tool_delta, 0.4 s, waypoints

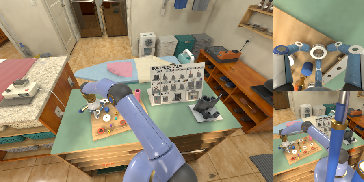R -288 737 489, 0 100 0, -30 0 95, 50, tips 0 -33 134, 29 17 134, -29 17 134. Base. Camera 750, 0 72 69, 100 0 0

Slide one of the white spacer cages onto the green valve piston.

R500500500500500500490t500504499i495497498m505497499
